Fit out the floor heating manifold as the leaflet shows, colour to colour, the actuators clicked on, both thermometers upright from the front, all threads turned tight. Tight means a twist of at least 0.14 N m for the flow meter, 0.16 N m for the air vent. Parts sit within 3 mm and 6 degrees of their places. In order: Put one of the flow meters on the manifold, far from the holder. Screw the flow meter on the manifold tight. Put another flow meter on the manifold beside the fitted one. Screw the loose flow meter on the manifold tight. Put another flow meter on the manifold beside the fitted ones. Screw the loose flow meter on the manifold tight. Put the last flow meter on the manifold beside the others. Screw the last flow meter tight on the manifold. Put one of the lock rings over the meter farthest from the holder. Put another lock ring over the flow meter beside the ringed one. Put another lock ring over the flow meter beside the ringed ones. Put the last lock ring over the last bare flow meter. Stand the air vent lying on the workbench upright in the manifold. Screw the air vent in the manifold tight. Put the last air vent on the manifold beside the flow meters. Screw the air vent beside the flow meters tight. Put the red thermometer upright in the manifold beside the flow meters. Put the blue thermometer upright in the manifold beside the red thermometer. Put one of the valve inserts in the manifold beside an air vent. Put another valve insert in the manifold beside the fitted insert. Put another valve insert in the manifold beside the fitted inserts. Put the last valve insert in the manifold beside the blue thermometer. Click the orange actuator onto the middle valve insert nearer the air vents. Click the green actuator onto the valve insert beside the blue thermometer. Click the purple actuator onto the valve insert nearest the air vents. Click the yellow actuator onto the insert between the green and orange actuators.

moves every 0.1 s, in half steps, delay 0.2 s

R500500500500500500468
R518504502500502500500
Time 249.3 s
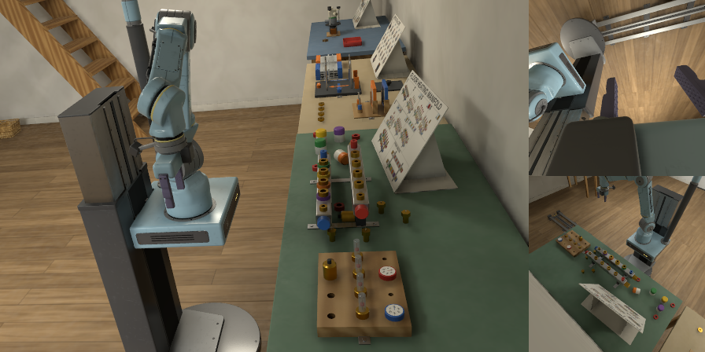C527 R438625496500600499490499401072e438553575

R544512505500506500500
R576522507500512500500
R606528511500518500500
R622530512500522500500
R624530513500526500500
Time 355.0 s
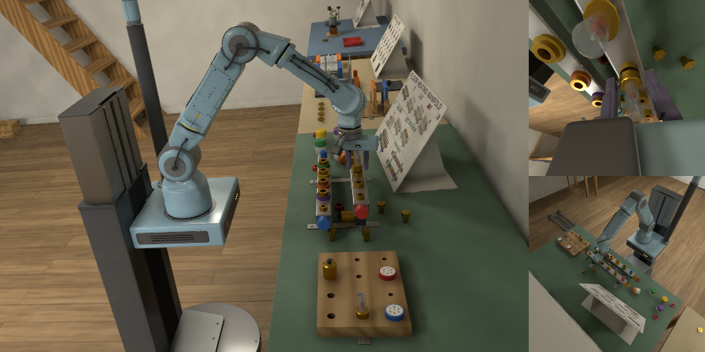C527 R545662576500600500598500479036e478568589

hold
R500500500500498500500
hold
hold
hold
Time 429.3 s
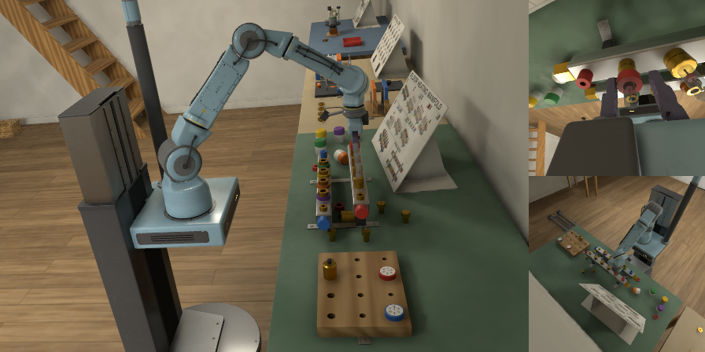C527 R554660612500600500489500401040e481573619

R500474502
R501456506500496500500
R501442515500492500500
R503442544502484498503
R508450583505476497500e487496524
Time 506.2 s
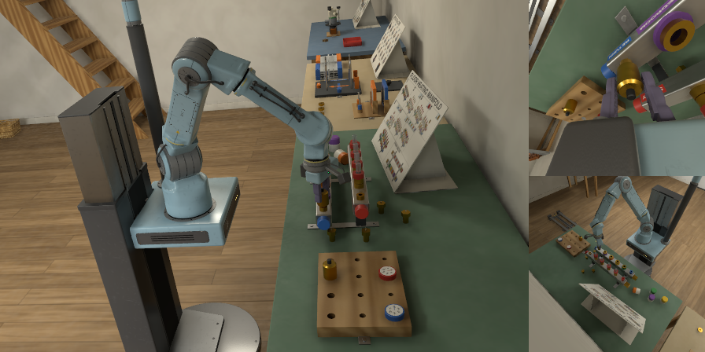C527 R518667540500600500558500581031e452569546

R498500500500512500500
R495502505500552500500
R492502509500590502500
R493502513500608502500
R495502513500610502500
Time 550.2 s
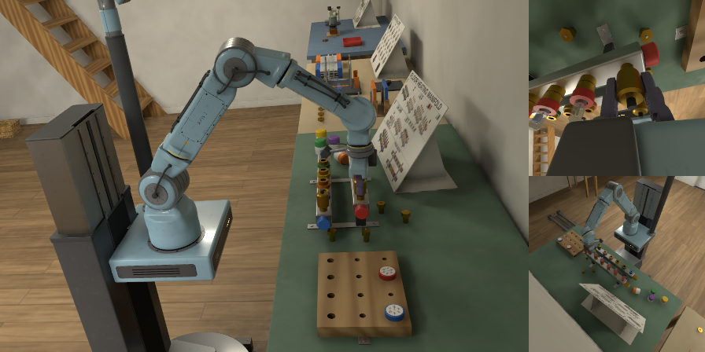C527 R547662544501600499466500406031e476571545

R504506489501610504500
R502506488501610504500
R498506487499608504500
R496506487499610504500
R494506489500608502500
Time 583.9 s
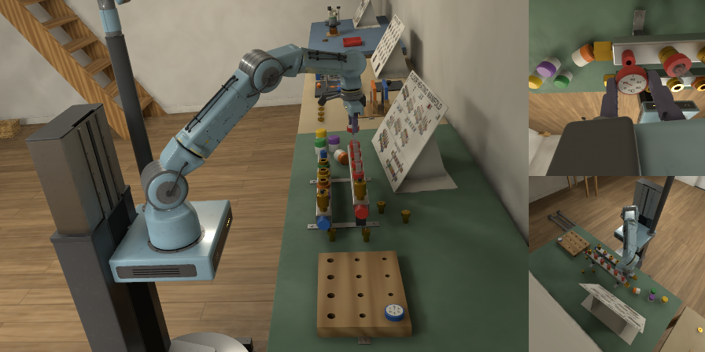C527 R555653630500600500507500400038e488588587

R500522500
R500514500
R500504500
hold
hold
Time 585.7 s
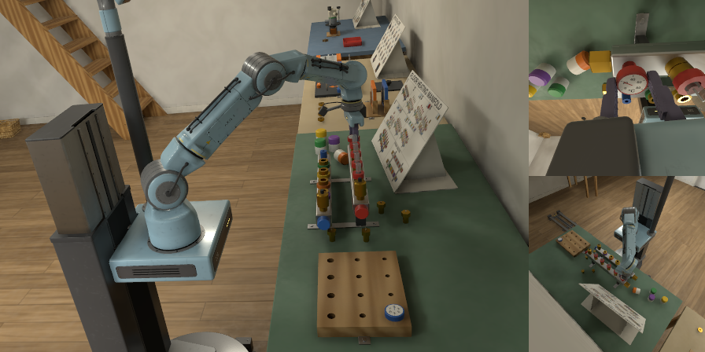C527 R555661630500600500507500400041e490590587

R502500502
R501500504
R499490506
R499474504
R501454496500502500500
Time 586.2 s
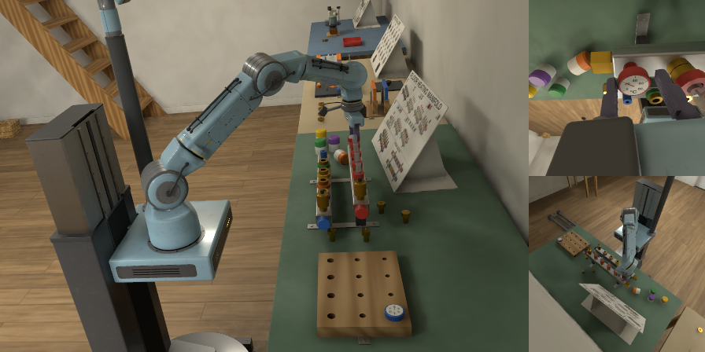C527 R555661631500600500507500400048e490590587

R501438486500504500500
R501428464500508500504
R500422431500514500500
R500434400500518502500
R499452384500518502500
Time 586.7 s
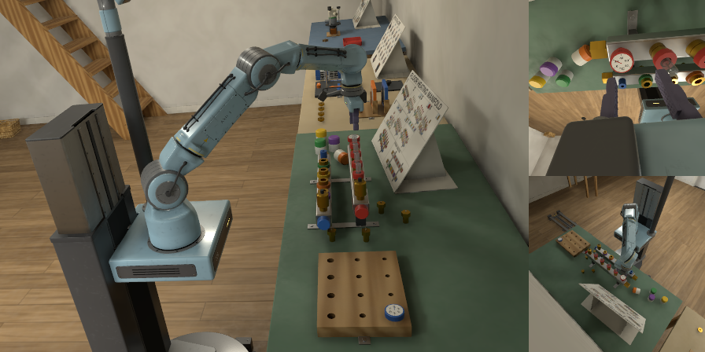C527 R555646625500600500502500400051e487585585

R499470373500520500500
R498480369500524500500
R498490369500524500500
R499498371500524500500
R498504369500526500500e486484440
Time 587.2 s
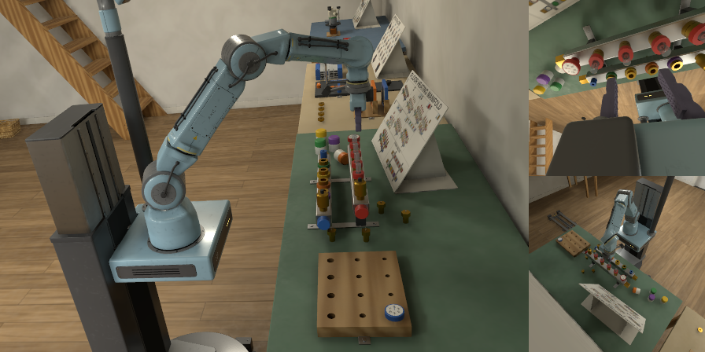C527 R554636592500600500482500402052e479573568

R499508371500528502500
R499512371500528502500
R499514371498528500500
R498518369498530500500
R499520371500530500500
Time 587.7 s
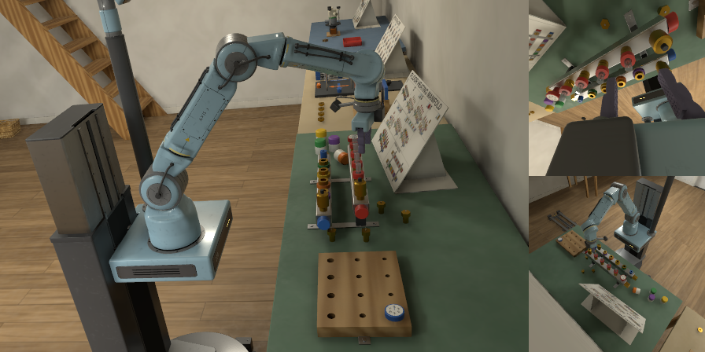C527 R554638556500600501457500410052e475569553

R499524371500528500500
R499526373500528500500
R499528375500528500500
R497530371498528500500
R497532373498528500500
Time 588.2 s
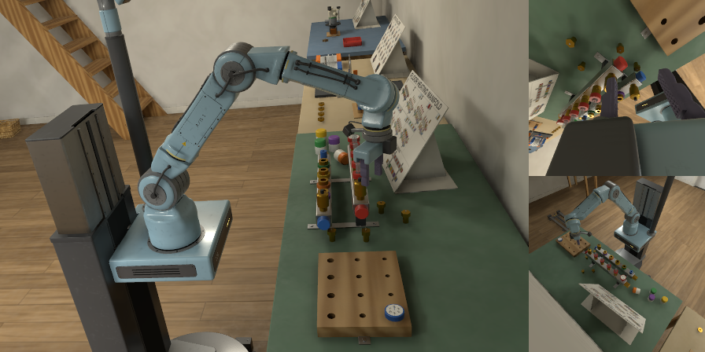C527 R553644520500600501434500425052e477572540

R499536373500526500500
R499540375500524500500
R499542375500524500500
R498546379500522500500
R498552379498520500500
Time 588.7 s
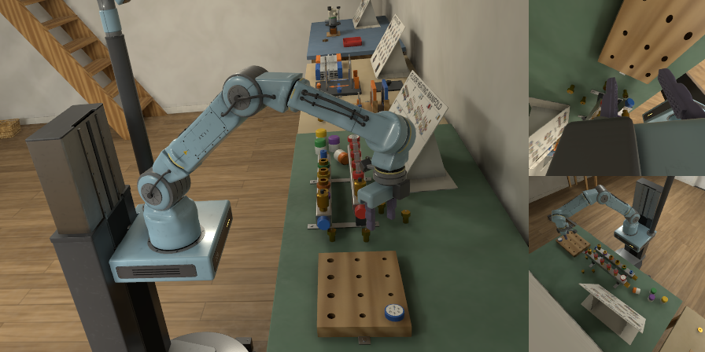C527 R553654485500600500417500444052e483582524

R498558389498518500500
R499564402500514498500
R500564427500510498500
R499556463500506500500
R500538492
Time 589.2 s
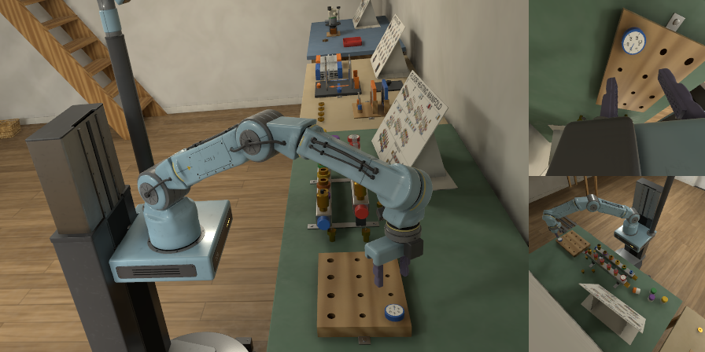C527 R552669455500600501409500458052e488603505

hold
R500502500
hold
hold
hold
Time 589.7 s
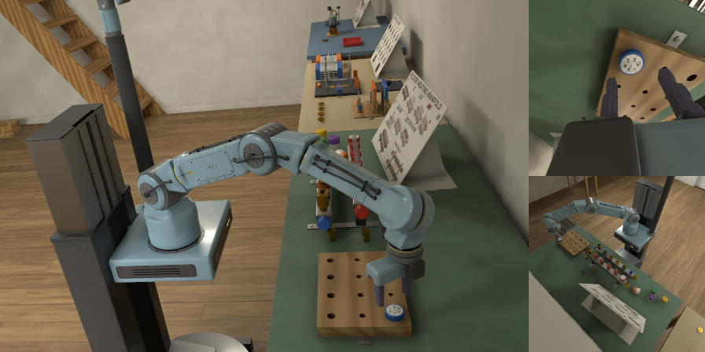C527 R552676452500600500408500460052e490609502

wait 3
R500512500498502500500
R500524498
R500532498
R500536498
R498534500
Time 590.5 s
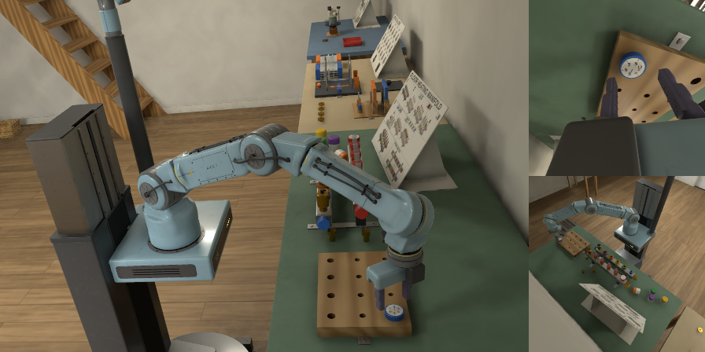C527 R552679452500600500408500460052e490610502

R498528500
R498516500
R498506500500500500460
R498500500500500500460
R498498500500500500460
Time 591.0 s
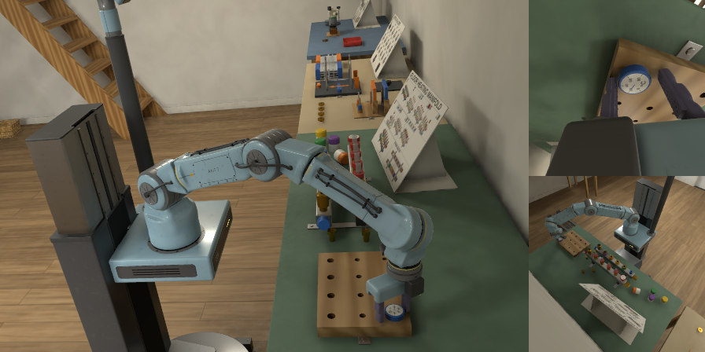C527 R552686452500600500408500460052e491613501

R500498500500500500460
R500500500
hold
R500500500
hold
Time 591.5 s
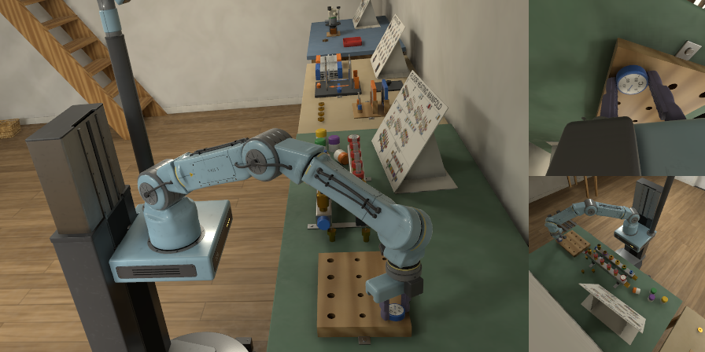C527 R551686452500600500408500460038e491612501

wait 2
R500488500
R500474500
R500462500
R497458504
R486454518e482452511
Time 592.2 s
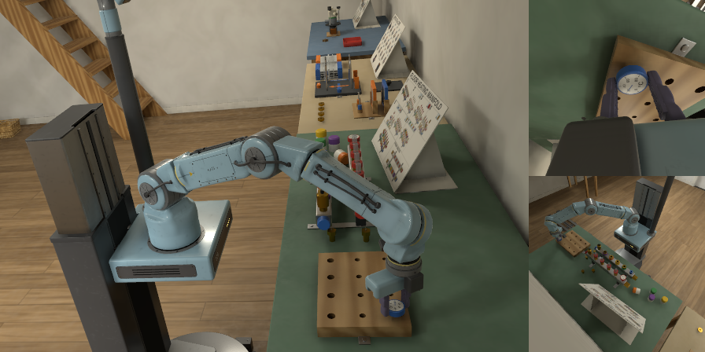C527 R551682452500600500408500460038e490611501

R474452538500502500500
R470450569500504500500
R470452596500506500500
R472454611500506502500
R473460613500506502500
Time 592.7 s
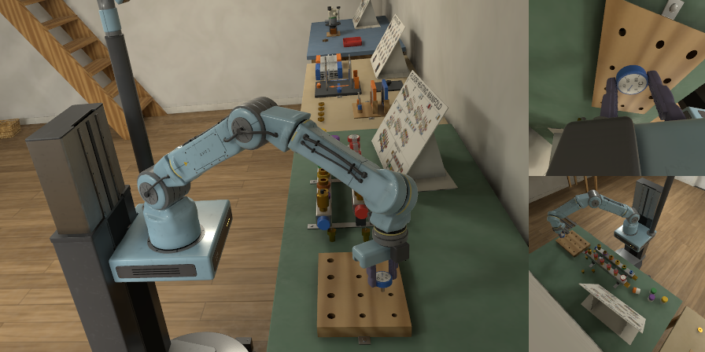C527 R546670464501600500407500462038e485596507

R478468618502508502500
R480470618502510502500
R482472621500510502500
R484474619500508500500
R484478621500508500500
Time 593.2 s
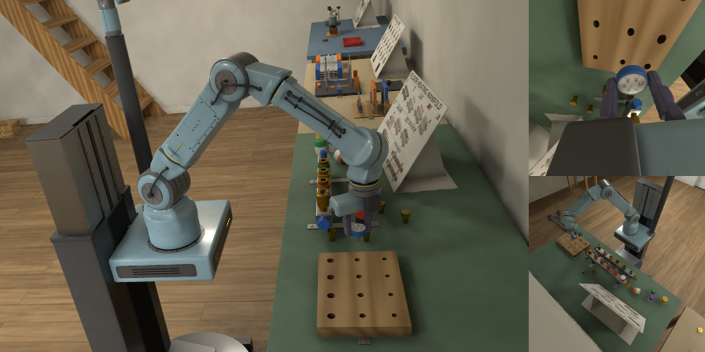C527 R540660495500600500405500470038e476575528

R486480620500510502500
R488480622500510502500
R487482624502510500500
R488484622502510500500
R488484620500510500500e477486544
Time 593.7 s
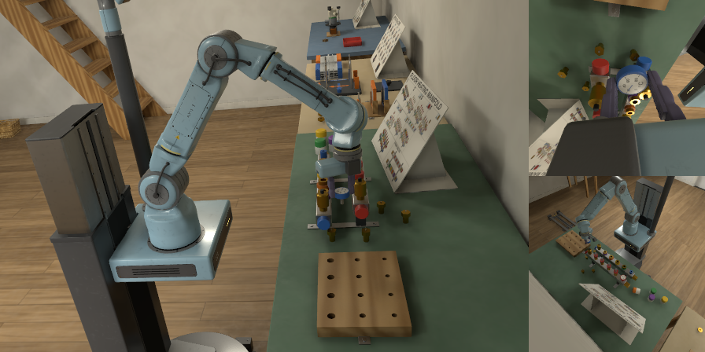C527 R536654529500600499402500479038e468564546

R489486624500510500500
R490488622500510500500
R491490625500510502500
R494490623500508502500
R494494623500508500500
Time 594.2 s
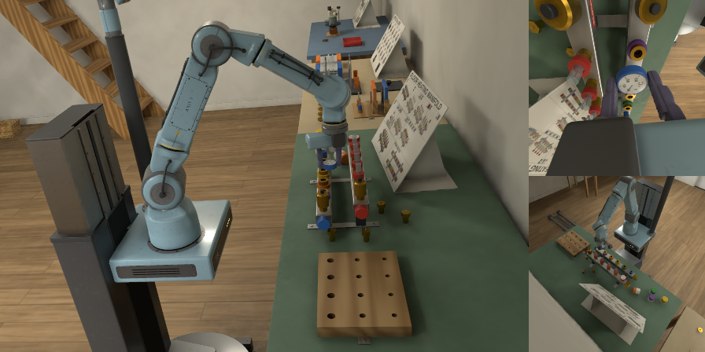C527 R533651563500600499401500489038e462561560

R496496624500510500500
R496498622500508500500
R499502624502508500500
R502506623502508500500
R505512619500506500500
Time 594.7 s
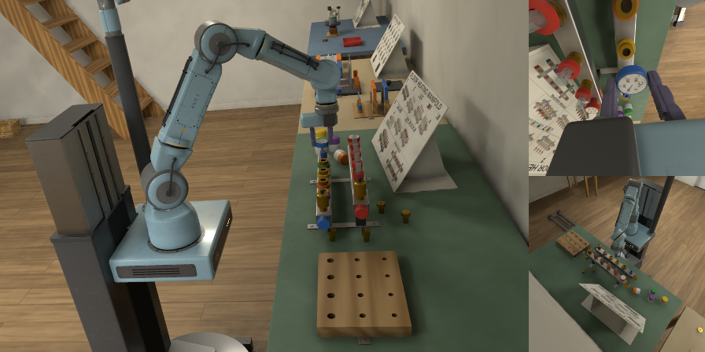C527 R532649597500600499400500497038e462562574

R512524613500504498500
R518534595500504498500
R519540557
R514538519
R508522502
